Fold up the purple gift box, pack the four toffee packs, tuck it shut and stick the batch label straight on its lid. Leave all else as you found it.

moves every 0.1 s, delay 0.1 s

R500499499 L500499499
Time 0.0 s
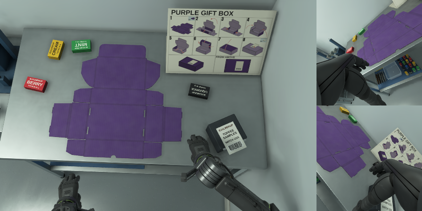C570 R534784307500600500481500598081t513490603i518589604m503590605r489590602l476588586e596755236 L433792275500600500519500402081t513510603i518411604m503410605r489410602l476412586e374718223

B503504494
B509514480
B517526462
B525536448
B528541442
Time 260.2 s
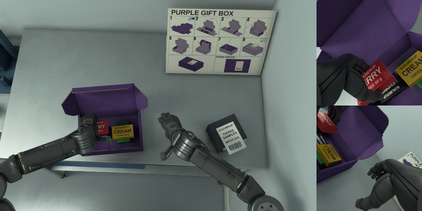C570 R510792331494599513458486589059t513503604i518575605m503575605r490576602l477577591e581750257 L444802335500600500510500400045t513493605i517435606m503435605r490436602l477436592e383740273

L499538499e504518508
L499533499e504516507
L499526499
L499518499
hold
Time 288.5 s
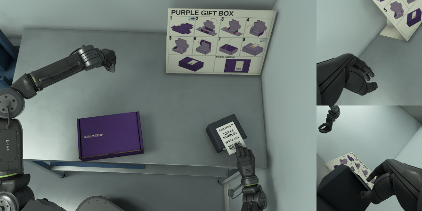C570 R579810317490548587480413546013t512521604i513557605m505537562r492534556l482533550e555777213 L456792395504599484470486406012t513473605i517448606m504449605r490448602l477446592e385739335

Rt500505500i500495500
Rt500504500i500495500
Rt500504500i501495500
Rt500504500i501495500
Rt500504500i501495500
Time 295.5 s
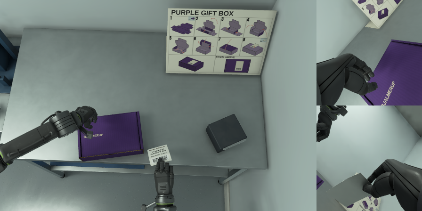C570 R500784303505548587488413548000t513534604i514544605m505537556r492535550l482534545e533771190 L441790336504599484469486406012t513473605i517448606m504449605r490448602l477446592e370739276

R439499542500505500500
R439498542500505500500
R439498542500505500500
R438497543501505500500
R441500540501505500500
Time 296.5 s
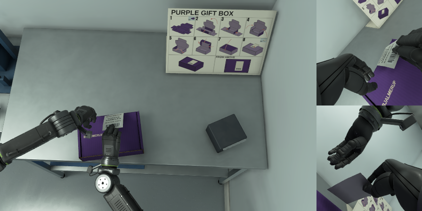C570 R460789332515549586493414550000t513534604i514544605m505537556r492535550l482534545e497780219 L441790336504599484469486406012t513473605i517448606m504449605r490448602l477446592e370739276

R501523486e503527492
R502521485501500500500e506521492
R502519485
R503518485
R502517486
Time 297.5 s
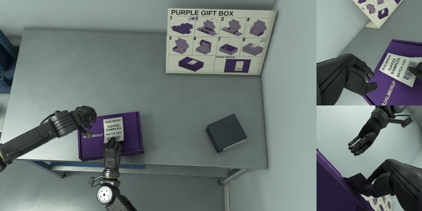C570 R461804323515548586494413550000t513534604i514544605m505537556r492535550l482534545e501791214 L441790336504599484469486406012t513473605i517448606m504449605r490448602l477446592e370739276

R501500498
hold
hold
hold
hold
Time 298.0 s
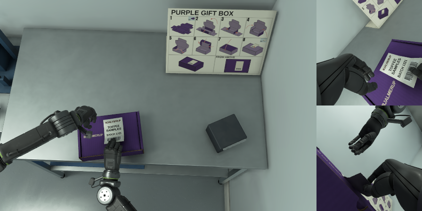C570 R461804323515548586494413550000t513534604i514544605m505537556r492535550l482534545e501792213 L441790336504599484469486406012t513473605i517448606m504449605r490448602l477446592e370739276

R501499498 L501498498
R502499498
hold
L501498498
L501499498
R500499498
hold
L501500498
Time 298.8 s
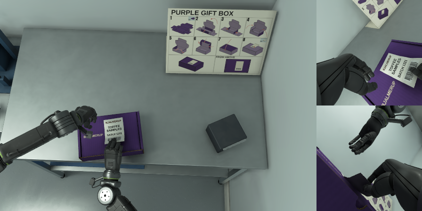C570 R461804323515548586494413550000t513534604i514544605m505537556r492535550l482534545e502792213 L441790336504599484469486406012t513473605i517448606m504449605r490448602l477446592e370739276

L509505497
L519512496
L527519495
L532522495
L534524495
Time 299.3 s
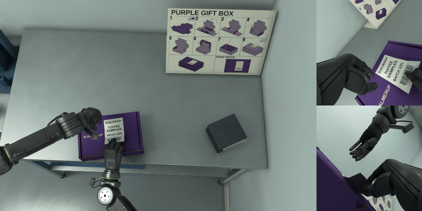C570 R461804323515548586494414550000t513534604i514544605m505537556r492535550l482534545e502792213 L448795335504599484469486406012t513473605i517448606m504449605r490448602l477446592e376741277

L534523495
L531523495e532512502
L527523495e529511501
L519519496
L511516497
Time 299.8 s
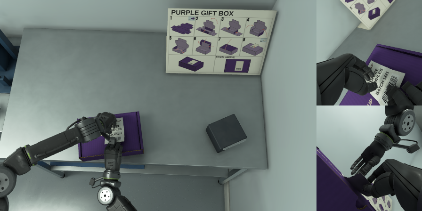C570 R461804323515548586494413550000t513534604i514544605m505537556r492535550l482534545e502791213 L459804334504599484469486406012t513473605i517448606m504449605r490448602l477446592e387745277

L504511500
L500509503
L499505508500500500500
L498504511
L498503514m500498501
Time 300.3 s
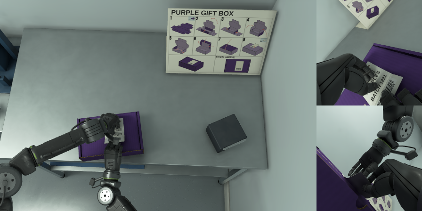C570 R461804323515548586493413550000t513534604i514543605m505537556r492535550l482534545e501791213 L460807336504599484469486406011t513474605i517450605m504451604r490448602l477446592e389747278

L498503515m500497501
L498502512i500496501m500496502
Lm499495502
Li501495501m499494502
L499502501i501494501
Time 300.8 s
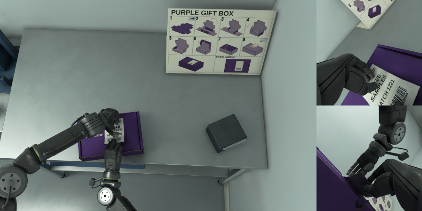C570 R461804322515548586494413550000t513534604i514543605m505537556r492535550l482534545e502791213 L460807340504599484469486406010t513473605i517451605m503451604r490449602l477446592e392750278

Li501494501m500493503
Li500494501
Rt501503499 Li500494502m500493503r499498501
Rt500501500i500498500 Li500494502
Rt500499500i500501500 Lm500492504
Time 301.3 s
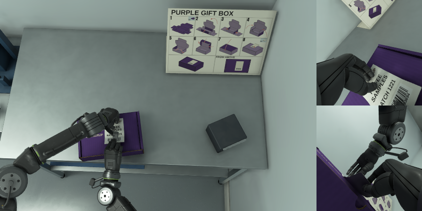C570 R461804322515548586494413550000t513534604i514544605m505537556r492535550l482534545e501791213 L460807340504599484469486406011t513473605i518449605m503450604r489448602l477446592e392750278

Rt500499500i500501500
Rt500498500i500502499
Rt500498500i499506501 Lm499492503
Rt500496500i499508500 Lm499491503r501500500
Rt500490500i499513500m500500503r500500502l500499502
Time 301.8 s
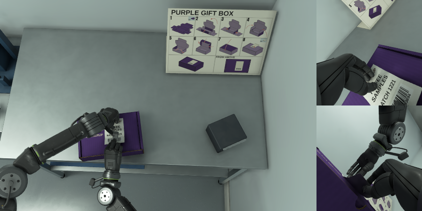C570 R461804322515548586494413550000t513530604i514546606m505537556r492535550l482534545e501792213 L460807340504599484469486406012t513473605i518448605m503450605r489447602l477446592e392750278

Rt499489500i499510499m500500505r500498503l501498503
Rt499490500m500500502 Lm500491504
Rt499493500m500500502r500499502l501499502
Rm500500502r500500502 Lm500490504
Rm500500502l500500501
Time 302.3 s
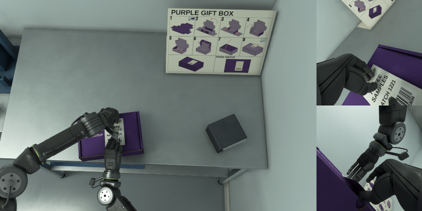C570 R461804323515548586493413550015t513519604i513556605m505537561r492533553l483532548e501792213 L460807341504599484469486406012t513473605i518448605m503450605r490447602l477446592e392750278

Rt499499499m500500502l500500501
Rt499500500r500501501 Lm500489504
Rt498501500
Rt500503500r500501501l500501501
Rt500504500 Lm499489504
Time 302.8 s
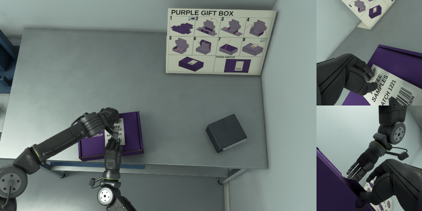C570 R461804322515548586494413550014t512519604i513556605m505536562r492534555l482532549e501792213 L460807340504599484469486406012t513473605i518448605m504449605r490447602l477446592e392750278

Rt501504500
Lm499488504
hold
hold
R500500501 Lm500488504
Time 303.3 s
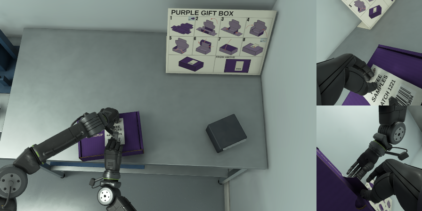C570 R461804322515548586494413550010t513523604i513556605m505536562r492534555l482533550e501791213 L460807340504599484469486406013t513473605i518447606m503449605r490447602l477446592e392750278

Li500497501
hold
Lm500488504
Lm500488504
hold
Li501498501
R501500498 Lm500487504
R501500496 Li500498500
R501500494 Lm499488504
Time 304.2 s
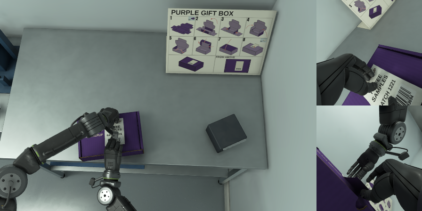C570 R461804322515548586493413550010t513523604i513556605m505536562r492534555l482533550e502792213 L460807341504599484469486406013t513473605i518448606m504448605r490447602l477446592e392750278

R501500493
R501500492
R501500492
R502500492
R501500492 Li501500500
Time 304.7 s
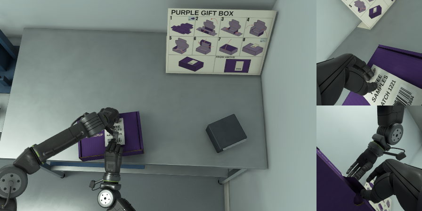C570 R461804320515548586493413550010t513523604i513556605m505536562r492534555l482533550e504792212 L460807341504599484469486406013t513473605i518447606m503448605r490447602l477446592e392750278

R501500492
R501500492 Li500501500
R501500492
R501500492
R501500492 Li500501500
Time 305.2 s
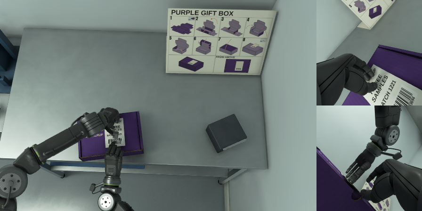C570 R462804317515548586494413550010t513523604i513556605m505536562r492534555l482533550e506792211 L460807341504599484469486406013t513473605i518447606m503448605r490447602l477446592e392750278

hold
hold
hold
hold
R515494504494496503500
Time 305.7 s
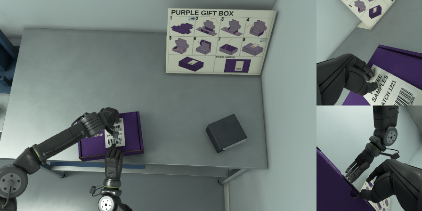C570 R462804315515548586494413550010t513523604i513556605m505536562r492534555l482533550e507793210 L460807341504599484469486406012t513473605i518448606m503448605r490447602l477446592e392750278

R529489509489491505500
R540489516484488507500 Lm500487505
R541494520483486508500e520454500
R538501523484487508500e510452505
R533506522487489508500e501463508
